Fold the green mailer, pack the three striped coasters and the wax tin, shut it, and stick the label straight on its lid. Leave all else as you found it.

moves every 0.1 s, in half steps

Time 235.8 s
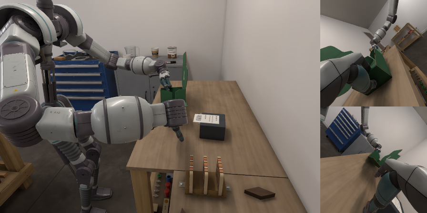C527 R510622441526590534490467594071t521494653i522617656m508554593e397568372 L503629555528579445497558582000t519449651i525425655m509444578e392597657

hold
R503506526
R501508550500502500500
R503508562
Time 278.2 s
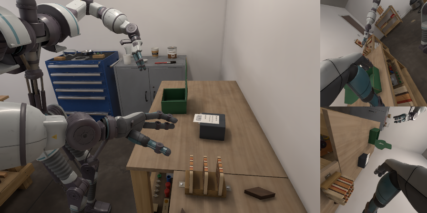C527 R497591377594532486515500599119t521487652i530630654m506630654e347533312 L461586567528595487493516598119t521514652i530370653m506370654e361490653

hold
hold
hold
hold
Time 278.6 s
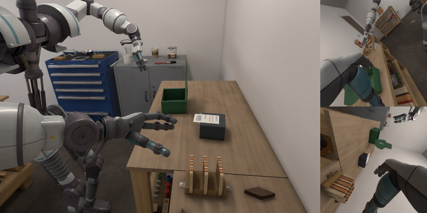C527 R497591377594532486515500599119t521487652i530630654m506630654e347533312 L462587567528595486493516598119t521514652i530370653m506370654e362490652

hold
hold
R499526498t500502501i500498501m500498500
R499552498t500505501i500497501
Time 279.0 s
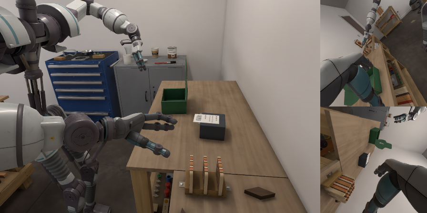C527 R497591376594532486515500599119t521487652i530630654m506630654e347534312 L462587566528595486493516598119t521514652i530370653m506370654e362490652

R497566500t500501500i500499500
R499562498500500497500t500503501i500497501m500496501
R498564497t500504501i500495500m500494500
R498560497i500496501m500499500
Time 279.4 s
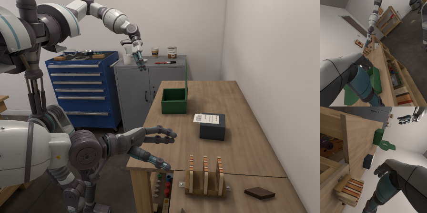C527 R496606376594531486515499599113t521491653i529625655m506625655e348541313 L462587566528595486493516598119t521514652i530370653m506370654e362490652

R499538498t500509502i500494501m500498500
Rt500499500i500501500m500499500
Rt500502500i500499500
Rt500510501i500494501m500496500
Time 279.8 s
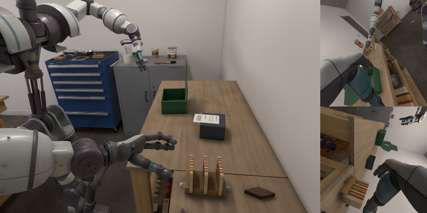C527 R496610376594531486515500599107t521495654i529622655m506623654e349543314 L462587566528595486493516598119t521514652i530370653m506370654e362490652

Rt501521502i500487502m500493500
Rt500495499i500503499m500499500
Rt500489498i500506498m500502500
R500498500
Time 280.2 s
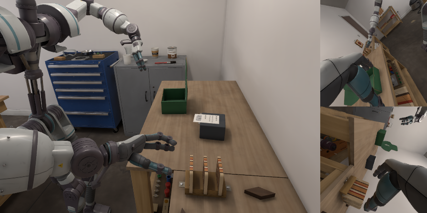C527 R496610376594531486515500599100t521499655i529620655m506620655e349543314 L462587566528595486493516598119t521514652i530370653m506370654e362490652

hold
hold
hold
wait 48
R522528498500502500500i500499500
